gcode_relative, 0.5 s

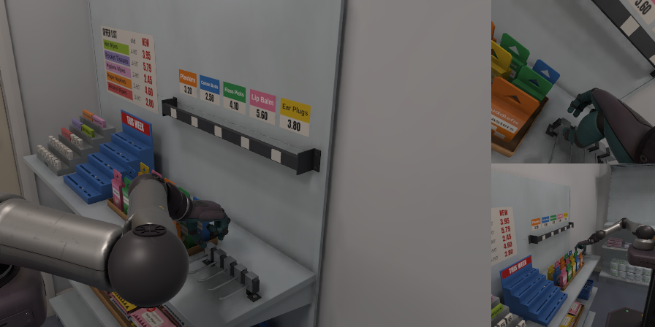R 539 7 72, 24 0 -97, 97 -1 24, 29, tips 15 25 124, 24 69 125, 6 69 125, -10 40 66, -21 39 60. Base. Camera -1 -759 642, 60 71 -37, 77 -64 1

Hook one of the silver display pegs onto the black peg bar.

G91 G1 X-0.1 Y-0.2 Z-13.1 A0.0 B0.0 C0.0 S28.8
